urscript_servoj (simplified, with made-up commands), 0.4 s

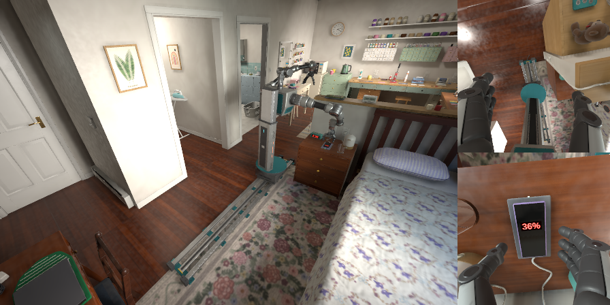R joints 71 77 -113 90 -94 49 90, 401 -509 89, -1 2 -100, -26 97 2, 87, tips 0 -54 145, 23 49 147, 0 50 147, -23 50 147. L joints 126 -7 -122 38 139 -99 129, 679 48 631, 0 0 -100, 0 -100 0, 126, tips 0 76 145, 23 -74 147, 0 -74 147, -23 -74 147. Torso joints 669. Base. Camera -1693 -1475 1195, 47 71 -52, 81 -58 -5
right: servoj([1.2435, 1.3415, -1.9666, 1.5752, -1.6390, 0.8580, 1.5725])
right: rq_move(80)
right: set_thumb([0.000, -0.054, 0.145])
right: set_index([0.023, 0.049, 0.147])
right: set_middle([0.000, 0.050, 0.147])
right: set_ring([-0.023, 0.050, 0.147])
left: servoj([2.2035, -0.1305, -2.1261, 0.6693, 2.4314, -1.7271, 2.2560])
left: rq_move(0)
left: set_thumb([0.000, 0.076, 0.145])
left: set_index([0.023, -0.074, 0.147])
left: set_middle([0.000, -0.074, 0.147])
left: set_ring([-0.023, -0.074, 0.147])
set_torso([0.669])
set_base([0.000, 0.000, 0.0000])

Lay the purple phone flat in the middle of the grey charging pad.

right: servoj([1.3143, 1.4860, -1.9101, 1.7242, -1.6656, 0.9918, 1.5695])
right: rq_move(29)
right: set_thumb([0.000, -0.066, 0.145])
right: set_index([0.023, 0.063, 0.147])
right: set_middle([0.000, 0.063, 0.147])
right: set_ring([-0.023, 0.063, 0.147])
left: servoj([2.2002, -0.1341, -2.1255, 0.6608, 2.4290, -1.7305, 2.2534])
